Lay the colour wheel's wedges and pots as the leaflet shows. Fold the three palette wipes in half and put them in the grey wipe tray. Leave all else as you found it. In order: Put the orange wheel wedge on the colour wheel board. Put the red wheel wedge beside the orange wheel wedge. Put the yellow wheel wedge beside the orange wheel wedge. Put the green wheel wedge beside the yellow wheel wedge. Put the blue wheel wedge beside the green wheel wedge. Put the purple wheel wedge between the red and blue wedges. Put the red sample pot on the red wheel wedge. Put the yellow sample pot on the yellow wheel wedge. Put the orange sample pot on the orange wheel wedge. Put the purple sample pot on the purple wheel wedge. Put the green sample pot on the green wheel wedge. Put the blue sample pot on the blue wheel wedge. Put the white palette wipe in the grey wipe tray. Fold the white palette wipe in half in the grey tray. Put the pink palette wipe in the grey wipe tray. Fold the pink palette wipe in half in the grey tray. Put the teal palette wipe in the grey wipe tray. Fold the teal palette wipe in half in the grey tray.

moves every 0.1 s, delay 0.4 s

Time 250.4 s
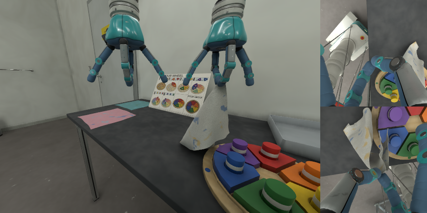C516 R531504320500600500493500400000t500505619i575500622m500518621r423500622e598465298 L478505319500600500489500599000t500505622i588500615m500494623r414500616e411456288

B500490433
R501499500 L501499500 B500488428
B499485426
B499482427
B498479424
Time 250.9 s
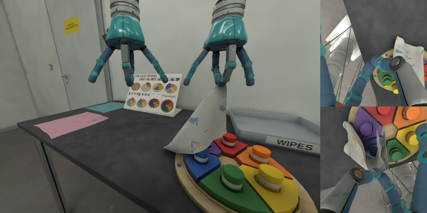C516 R532504320500600500493500400000t500506619i575500622m500518621r423500622e597465299 L478505319500600500489500599000t500505622i586500616m500494623r414500616e410456287

L501499500i500500501 B498476428
B498473426
B498470428
Li501500499 B498467437
Li503500497 B497464443
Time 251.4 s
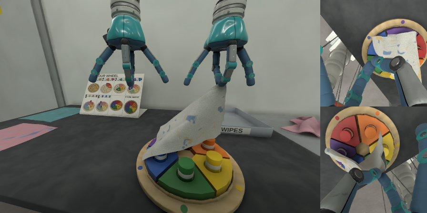C516 R532505320500600500493500400000t500506619i575500622m500518621r423500622e597465299 L478505319500600500489500599000t500505622i587500615m500494623r414500616e411456287

B497461452
Li500500499 B497459453
Li497500502 B498457454
Li497500502 B499455460
B500453463
